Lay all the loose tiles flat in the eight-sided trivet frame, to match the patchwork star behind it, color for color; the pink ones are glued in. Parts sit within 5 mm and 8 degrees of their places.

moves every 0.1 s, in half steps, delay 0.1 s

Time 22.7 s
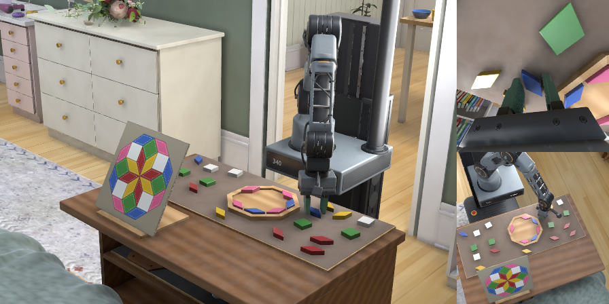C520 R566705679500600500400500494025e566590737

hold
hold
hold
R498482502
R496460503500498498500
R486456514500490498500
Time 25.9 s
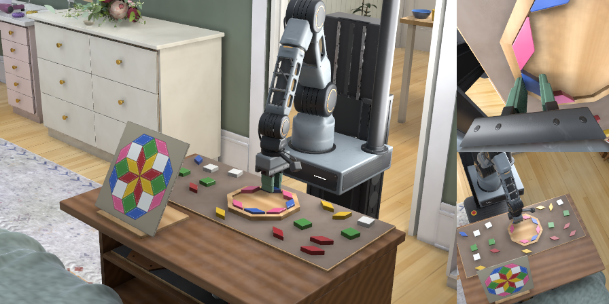C520 R537703713500600500432500426024e555581755

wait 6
R496502501
hold
hold
hold
R498484502
R493468505500500500506
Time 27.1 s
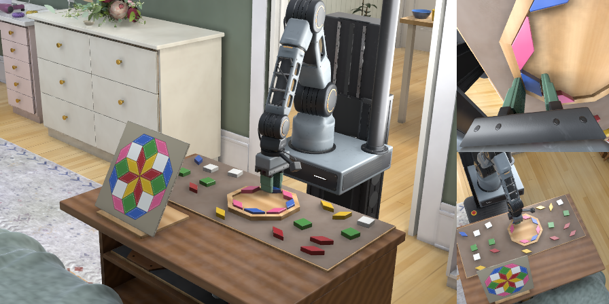C520 R537702712500600500432500426031e555581756

R481466520500504500500
R465478538500506498500
R447490558500510498500
R435498573500512500500
R430502578500514500500
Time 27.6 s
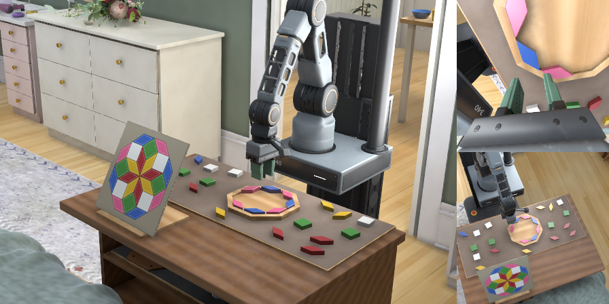C520 R527696724500600500427500431037e555578766

R430504578502514500500
R428504578502514500500
R428504580502514500500
R428504580502512500500
R430504578502512500500
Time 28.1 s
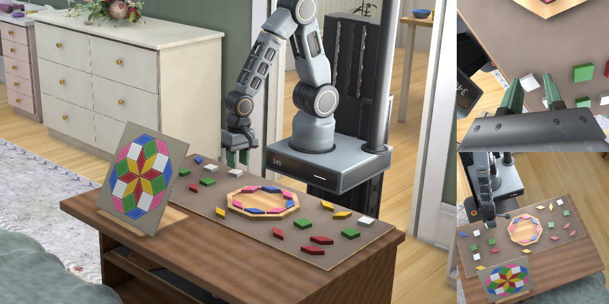C520 R508696744501600500419500441037e548578772

R430502578502514500500
R428502580502514500500
R428504580502514500500
R430506576502514500500
R435514569502512502500
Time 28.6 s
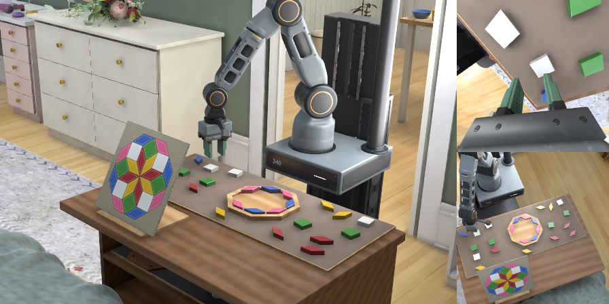C520 R490696764501600500412501452037e538581778

R444524560502510500500
R458528543502508500500
R472526529
R486516514
hold
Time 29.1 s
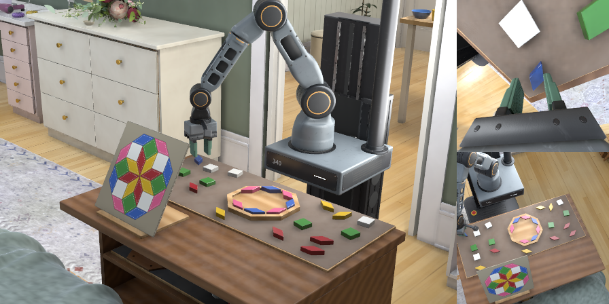C520 R481701774500600500410500457037e529586781

hold
hold
R494506499500502500500
R491508495
R491508495
R494508497
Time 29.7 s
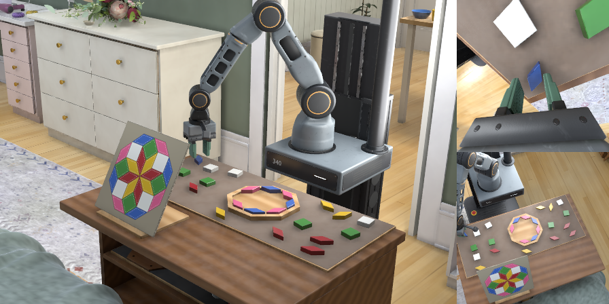C520 R480702773500600500409500458037e528587781

R496514500
R496520500
R496516500
hold
hold
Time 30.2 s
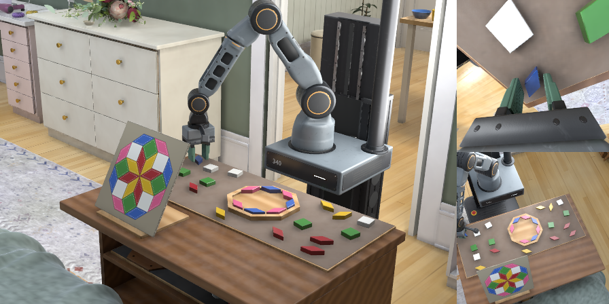C520 R480705773500600500409500458037e526588780

R498504502500500500481
hold
hold
hold
hold
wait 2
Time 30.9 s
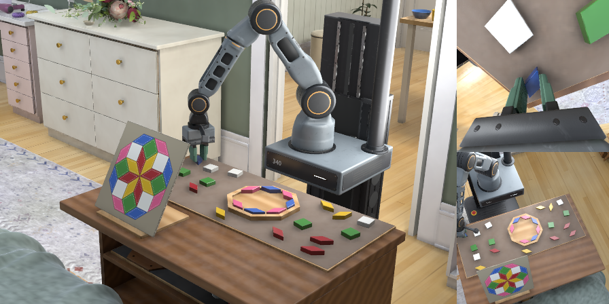C520 R480705773500600500409500458024e526588780

hold
R498482502
R500462498
R507458479498504500500
R518466454498508498500
R529482427500512498500
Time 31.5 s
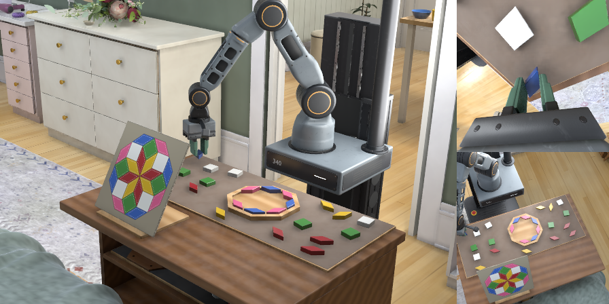C520 R481697769500600500408500460024e533584779

R538496408500514500500
R539502398498516500500
R541502398498516500500
R541502398498516500500
R541504396498516500500
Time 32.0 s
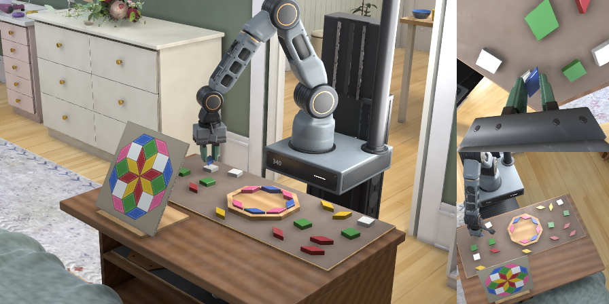C520 R492696744500600501404500473024e539582769

R541504398498516500500
R541502398498516500500
R541502396498516500500
R541504398498516498500
R538508408498516498500
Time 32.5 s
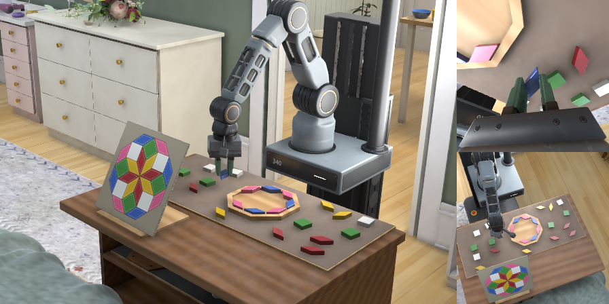C520 R504696717500600501401500487024e543584757

R530514421498514500500
R521516442498508500500
R513516463498504500500
R504510484
R500504496
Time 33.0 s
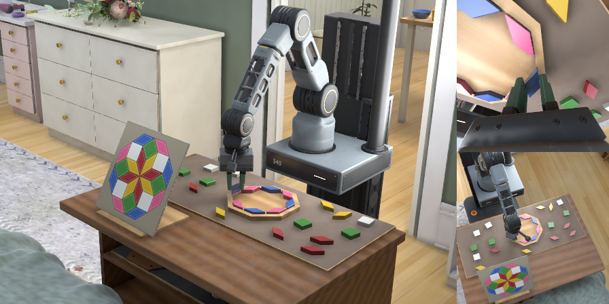C520 R511699701500600500400500496024e543587750

hold
R498502502
hold
R498506500500502498500
R500508498
R500514498
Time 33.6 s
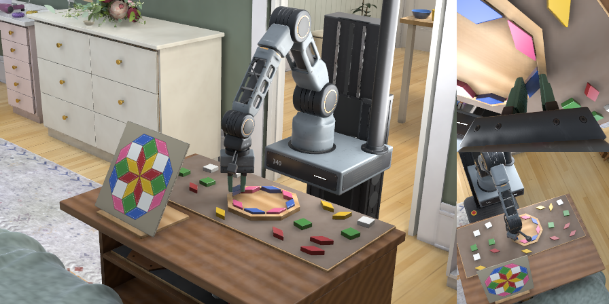C520 R511699700500600500400500497024e543588749

R498520502
R496520501
R496516503500500500515
R498510502500500500507
hold
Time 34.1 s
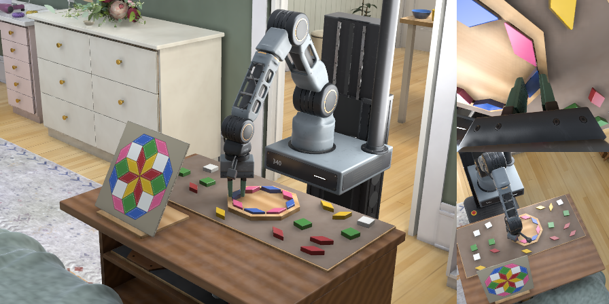C520 R511703700500600500400500497024e541589747

R498502502
hold
hold
hold
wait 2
R498486502
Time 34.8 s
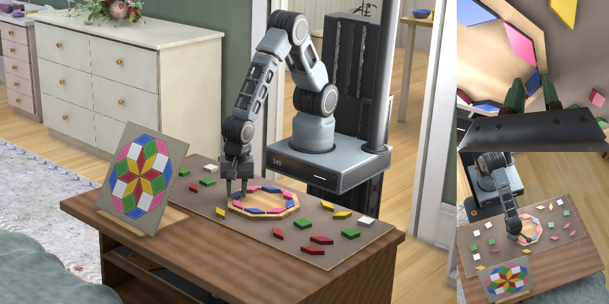C520 R511703700500600500400500497031e541589747

R494470503500502500517
R478468515500508500500
R458476531500518500500
R434488546500528500500
R418498556500534500500
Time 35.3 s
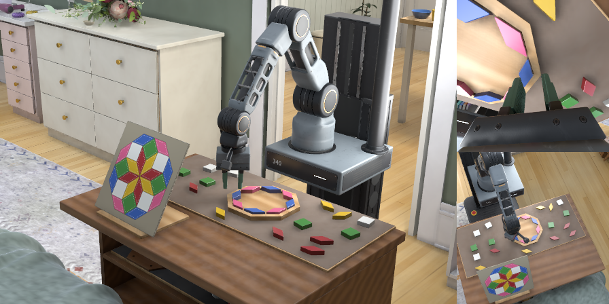C520 R505696704500600500400500506039e541587753

R412504562500538500500
R412504564500540500500
R410502563500540500500
R410504561500538500500
R412504562500538500500
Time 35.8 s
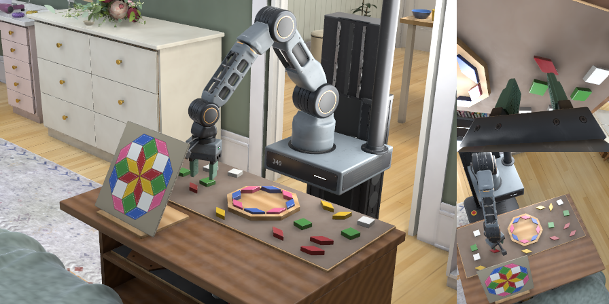C520 R482696720500600500409501540048e529591759

R414504562502538500500
R420514557502536500500
R430524548500530500500
R447528534500522500500
R467524522500514502500
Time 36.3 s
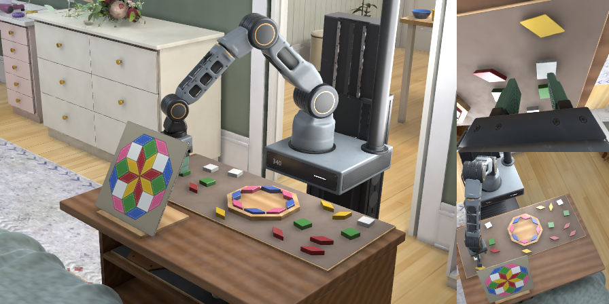C520 R461699734501600500426501567048e518598763

R485516510
hold
R498504500502500500500
R498502500
hold
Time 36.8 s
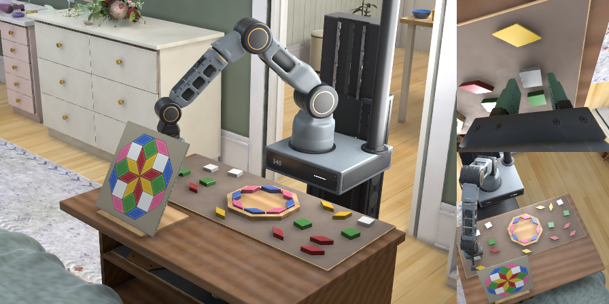C520 R459701736500600500429500570048e516599763

R498504502
R496516498
R495528495498502500500
R495522495
hold
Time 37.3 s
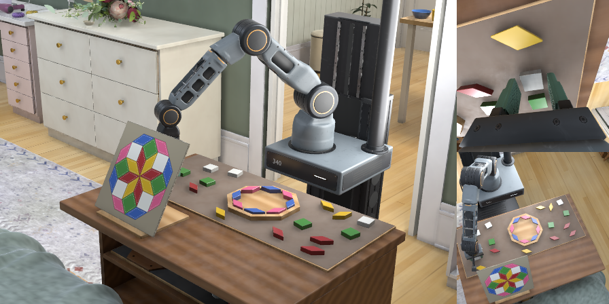C520 R458705735500600500429500571048e515601763

hold
R498504502500500500480
hold
hold
hold
hold
